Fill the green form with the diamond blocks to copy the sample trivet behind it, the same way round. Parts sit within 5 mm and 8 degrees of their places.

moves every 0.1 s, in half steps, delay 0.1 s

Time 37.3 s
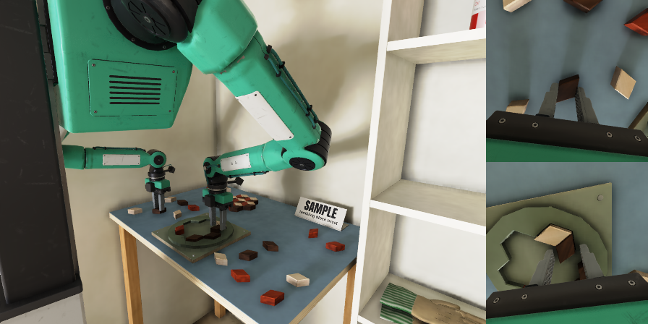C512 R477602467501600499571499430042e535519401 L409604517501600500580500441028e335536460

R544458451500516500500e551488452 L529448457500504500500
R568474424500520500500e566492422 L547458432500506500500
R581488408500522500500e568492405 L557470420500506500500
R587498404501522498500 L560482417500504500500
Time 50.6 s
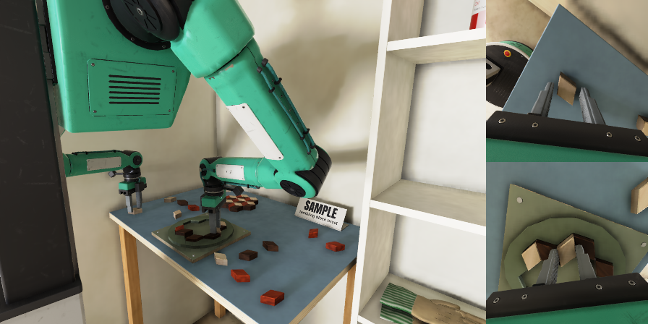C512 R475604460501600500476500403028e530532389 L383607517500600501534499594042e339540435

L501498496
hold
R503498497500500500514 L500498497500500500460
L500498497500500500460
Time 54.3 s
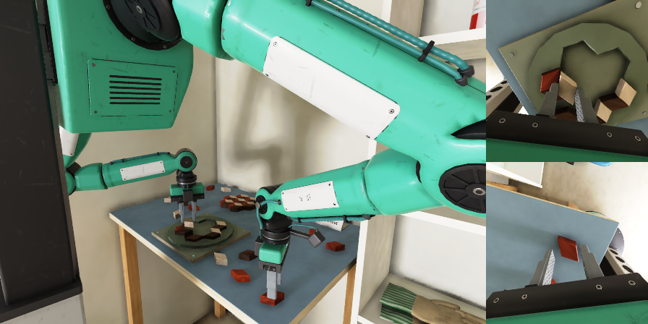C512 R517604386501600500468500405042e556509313 L450598469500600501596500528028e361552444

hold
R494504500 L497504500501502498500
R490508499 L498510499
R491508498 L497520497
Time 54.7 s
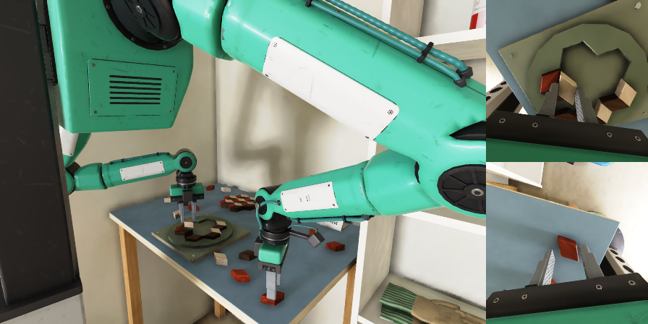C512 R516605386501600500468500405042e556510314 L450599469501600501596499527028e360552444

R496504499 L498526499
R498504499 L496520499
R497506500 L496508499
R497508500 L496502499
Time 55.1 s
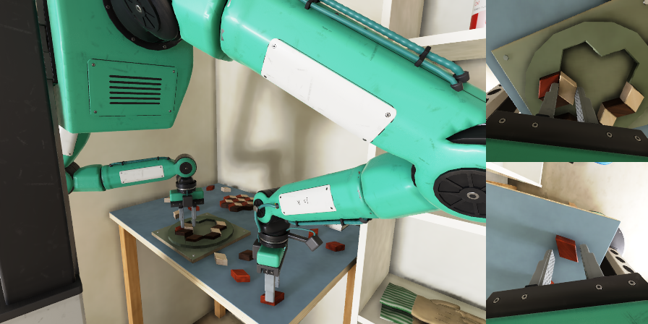C512 R515607386501600500468500405042e556510314 L450603469501600501596499527028e360552443

R498506499
hold
R498500499
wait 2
R497498500500502500460 L498500499500500500514
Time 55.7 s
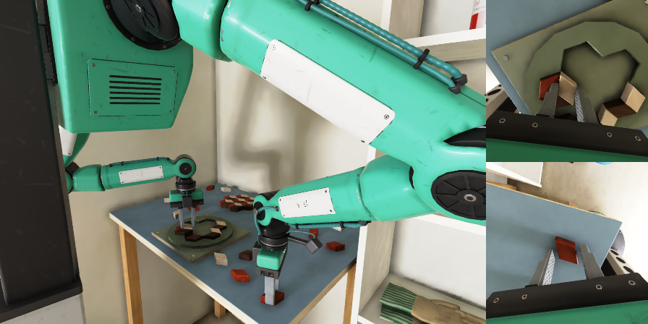C512 R516608386501600500468500405042e555511314 L450603469501600501596499527028e360552443

R497498500500502500460
R497498500500500500472 L497498500
L497498500
R498494499 L497496500
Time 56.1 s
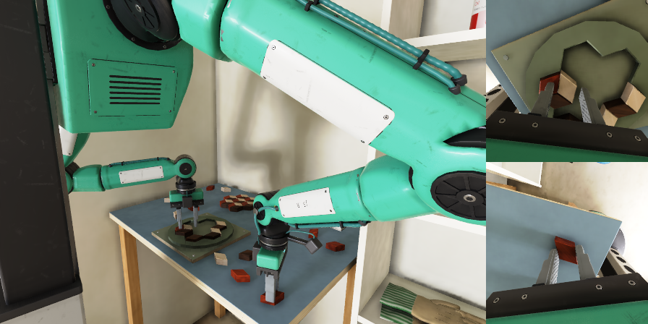C512 R515608386501600500468500405028e555511314 L450603469501600501596499527042e360552443

R497476500500494500500 L496476502
R494456508498486499500 L494456510500496500500
R477448533498476499500 L482456537500482500500
R457454560500466500500 L466472568500470500500e495498509
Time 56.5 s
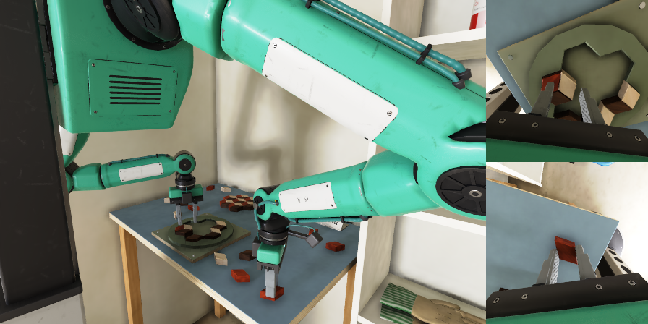C512 R515602387501600500474500403028e557509316 L449597470501600501596499530042e360552443

R444466581500462500500 L453488592500460500500e490496512
R436476590498460499500 L447496605500456500500
R434488593498462499500 L446500606500454500500
R434494590500462500500 L446500606500454500500
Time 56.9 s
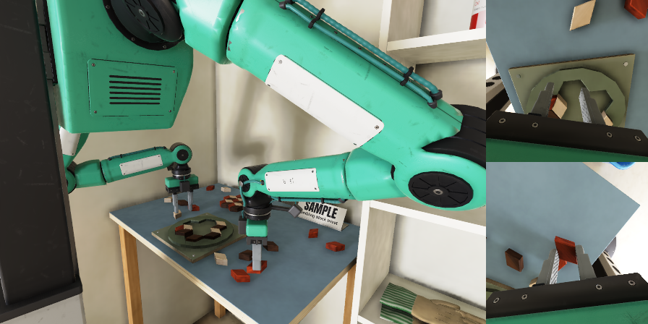C512 R504596404501600500502500400028e558516338 L440595490500600501583499556042e359551445

R436498590502462501500 L449498603500454500500
R436498590500462500500 L447498605500454500500e516506527
R435498592500462500500 L449498606502452501500e520506535
R436498590500462500500 L448502608502454501500e523506538
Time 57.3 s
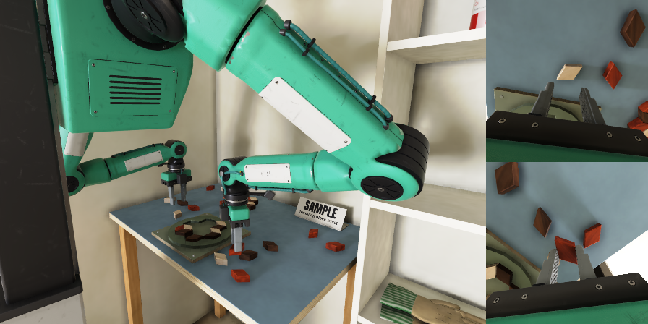C512 R491596424501600499529499404028e553521363 L430595512501600500560500580042e362553450

R436498590500462500500 L447508605502454501500e527506539
R436498587500462500500 L449516603502454501500e529506543
R436498587502462501500 L449526603502454501500e531506547
R437500586502462501500 L450530602503456500500e533504551
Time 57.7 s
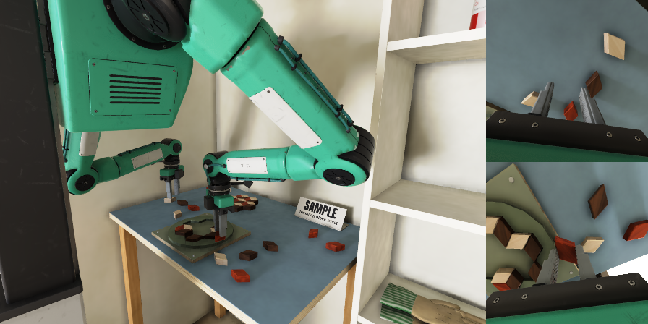C512 R478596443502600499554498416028e543522386 L419598534500600500530500595042e368554459

R445508577502466501500 L456528589503460500500e529500549
R457518560500472500500 L466522571502468501500
R477514530500484500500 L480510538502482501500
R491504508502494501500
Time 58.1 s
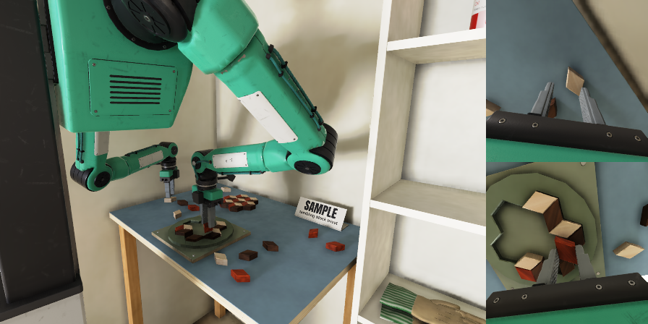C512 R468599459502600499572498430028e534521399 L411603552500600500504500600042e373554467

hold
hold
hold
hold
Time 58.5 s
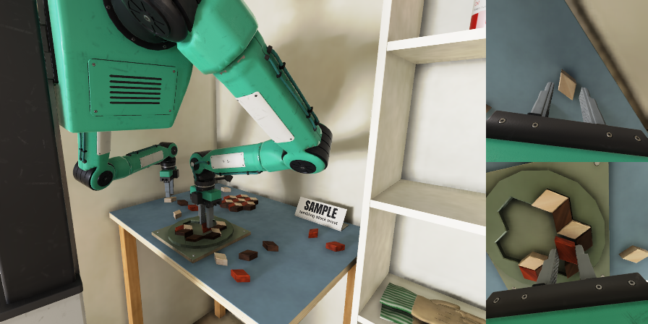C512 R468599459501600500572499431028e534522399 L411603552500600500503500600042e373554467

R500502497 L500504500
R501508496 L501508498
R501520496 L501510496
R500526497 L500510497
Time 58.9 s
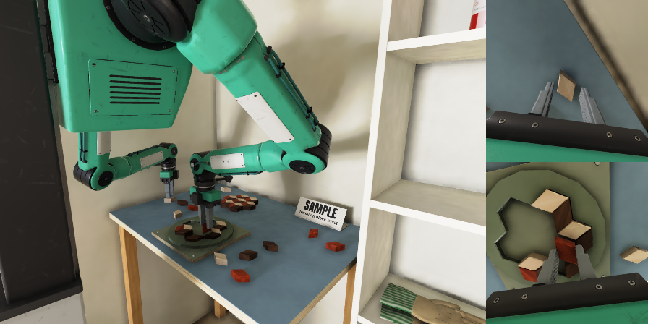C512 R468600459501600500572499431028e534522399 L411605553500600500503500600042e373554467

R501520498 L500508497
R503508497 L500506497
hold
R501498496
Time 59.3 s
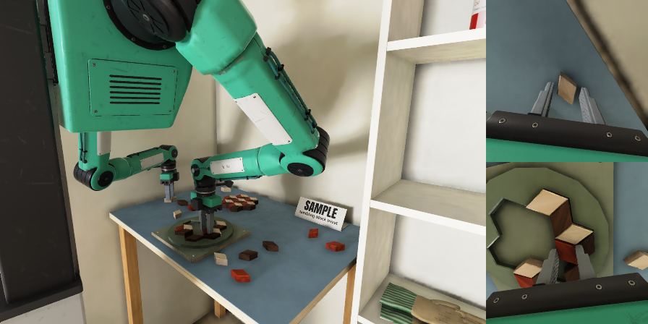C512 R468604459501600500572499431028e533523398 L411607553500600500503500600042e373554466

hold
hold
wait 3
R501498496 L503496497
hold
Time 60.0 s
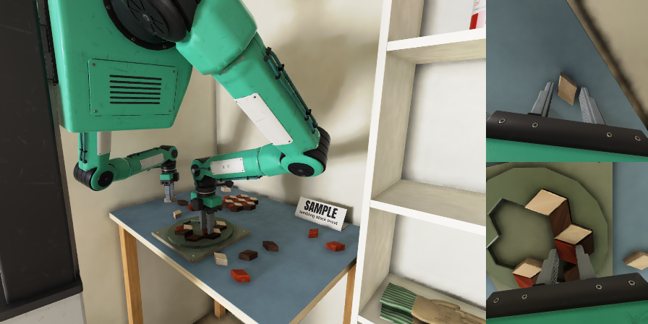C512 R468604458501600500572499431028e533523398 L411607553500600500503500600042e373554466

hold
hold
R501498496500500500514 L500498497500500500460
L500498497500500500460
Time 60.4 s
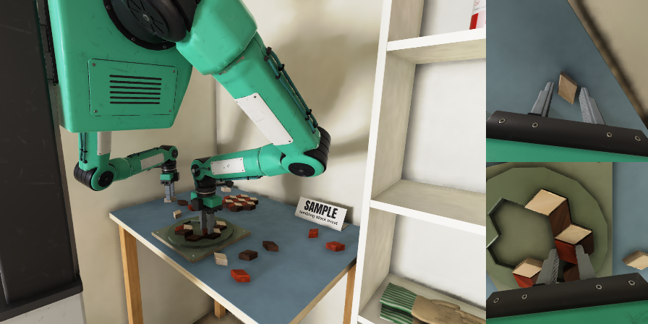C512 R468604458501600500572499431029e533523398 L411607553500600500503500600028e374554466

L500498497500500500472
hold
R500486497500504500500 L500484497
R500464497500510500500 L501462496500502500500
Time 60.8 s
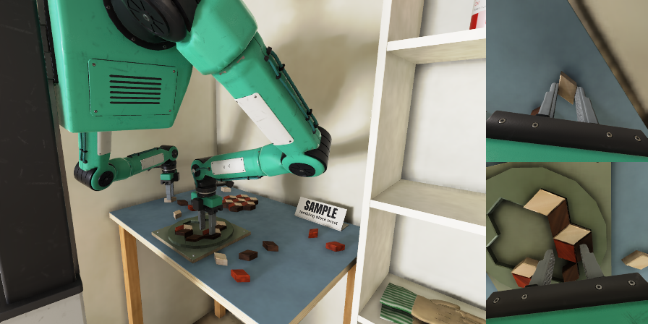C512 R468603458501600500572499430042e534523398 L411606552500600500503500600028e374554466

R505454488501520498500 L517448477500512500500
R511464472500530500500 L541450448500528500500
R517482459500538500500 L565460421500540500500e485502474
R519496453500540500500 L576470407500548500500e485502474
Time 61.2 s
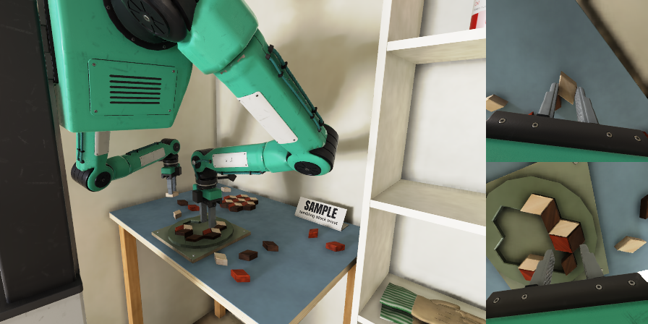C512 R470596454501600500556499417042e538523393 L419597544500600501520499598028e371554463

R522508450500540500500 L581482401500552500500e491502477
R522514450500540500500 L584492401498554499500e497502479
R522514450500540500500 L584498401498554499500e502502486
R520514452500540500500 L584500401498554499500e506504490
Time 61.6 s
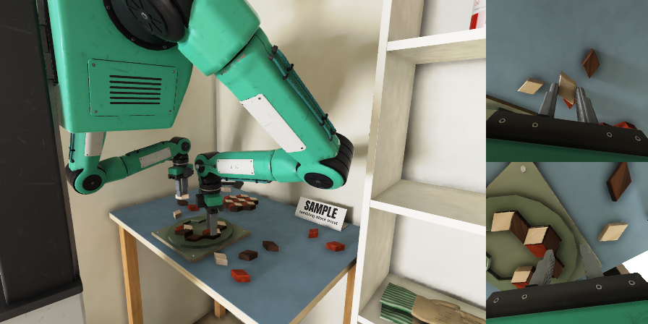C512 R474598444501600500530500405042e541527382 L436594523500600501555499583028e370554458

R522516450500540500500 L584500401498554499500e512504495
R522516450500540500500 L586498399500554500500e518504500
R522514450501540498500 L584498401500552500500e526506504
R522514450501540498500 L584498401498554499500e533508507
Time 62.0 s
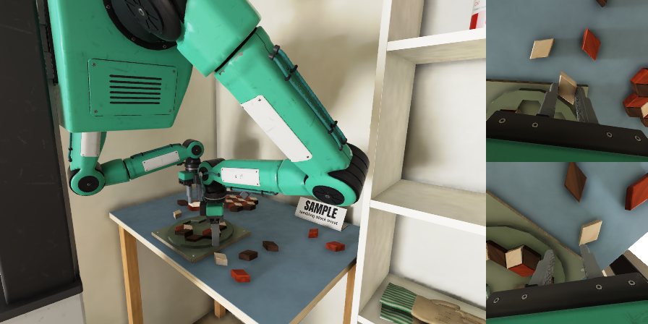C512 R479602434501600500501500400042e542531369 L453595503500600501583499556028e373555458

R519514453500538500500 L578506409498550499500e535508506
R517512462500534500500 L566516422498542499500
R509508474500522500500 L545518447498528499500
R503504487500510500500 L522508474500514500500
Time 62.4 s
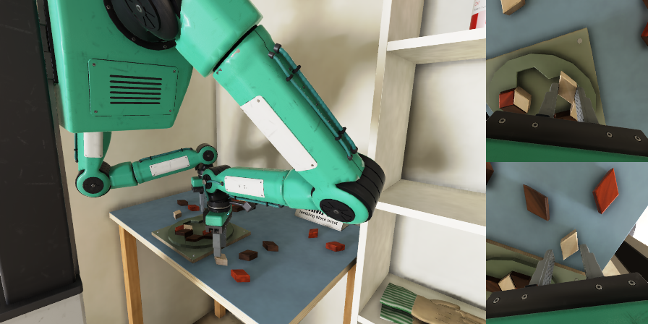C512 R482604426501600500478500402042e543533359 L467597487500600501596500529028e379557458

R498500496 L504502493
hold
hold
hold
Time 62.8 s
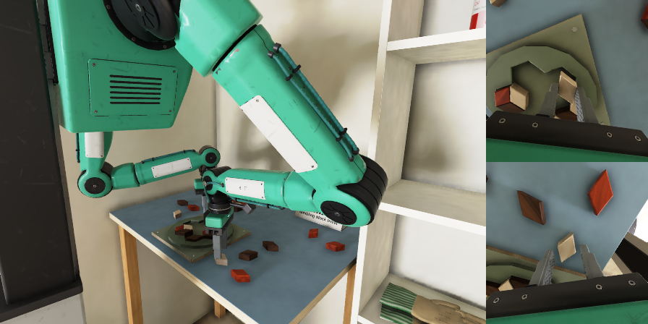C512 R482604425501600500477500403042e543533358 L468598486500600501596500527028e380557458

hold
hold
L497500500
hold
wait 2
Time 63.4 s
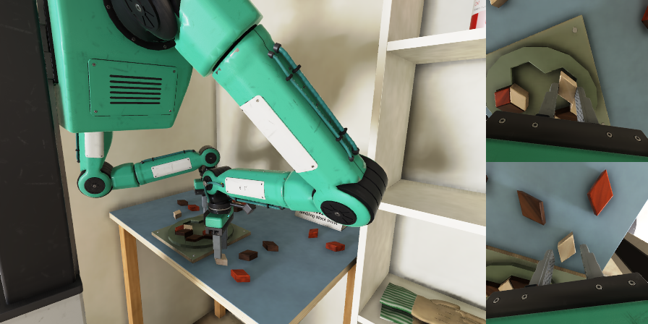C512 R482604426501600500477500403042e543533358 L467598486500600501596500527028e379557458

R498504499 L500502497501500498500
R497510500 L500508497
R497512500 L498522496
R497512500 L498534499
R498510499 L500528500
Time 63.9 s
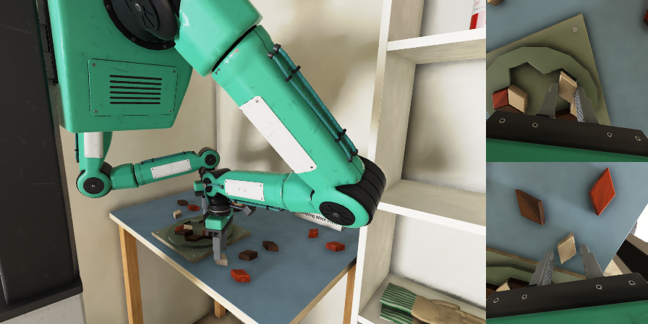C512 R482606426501600500477500403042e542534358 L467601486500600501596499527028e379557457

R498506499 L502512501500500497500
L502502501
hold
R500500500
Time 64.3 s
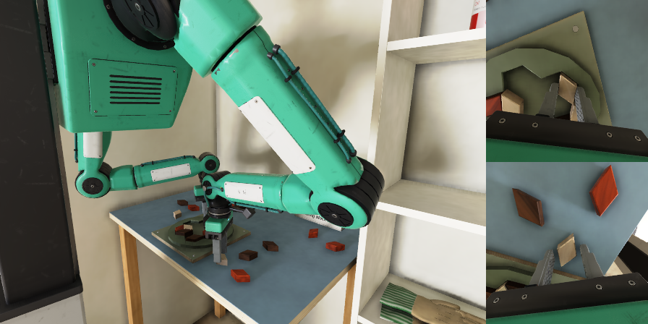C512 R482608426501600500477500403042e542534358 L468604486501600501596499528028e379557457

R500500500
hold
hold
R498498499500500500460 L500500500500500500514
R498498499500500500460
